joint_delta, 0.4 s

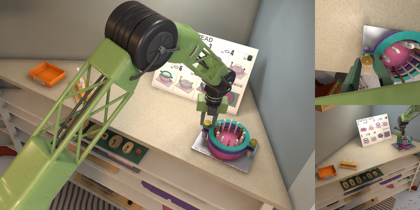R joints 6 46 90 0 44 139, 938 -92 87, 0 0 -100, 57 -82 0, 34. Torso joints 618. Camera 143 -464 1004, 56 45 -70, 66 -75 5

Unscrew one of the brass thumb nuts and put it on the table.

R500503501500497500481
